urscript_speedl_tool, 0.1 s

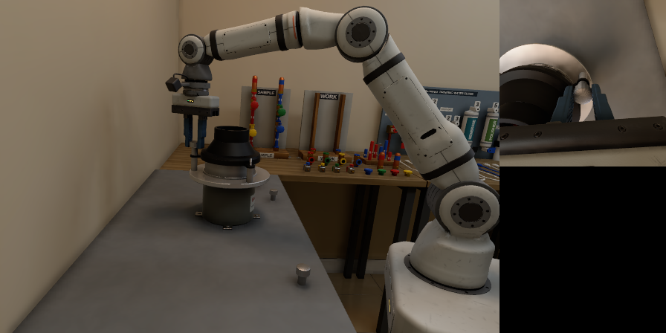R -132 157 820, 0 100 0, -93 0 37, 25. Camera 1175, 2 25 97, 100 -6 0

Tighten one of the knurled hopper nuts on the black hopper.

speedl(in_tool([0.000, 0.000, 0.000, -0.01, 0.00, 2.07]), a=5)
rq_move(217)
